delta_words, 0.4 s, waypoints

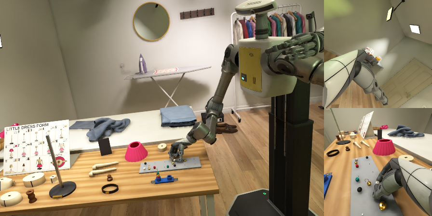R -22 729 1289, -36 82 -45, -78 0 62, 1, tips 18 38 122, 19 63 124, 7 47 78, -11 43 70. L 326 102 761, -99 11 -1, 0 9 100, 104, tips 9 10 133, 25 -112 135, 6 -113 135, -11 -113 131. Base. Camera 1481, -4 30 95, 99 13 0

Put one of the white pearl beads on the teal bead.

R up 5 close 1t500502499i500497499m500500497r500500498 L right 0 tipaway 0 B500500500
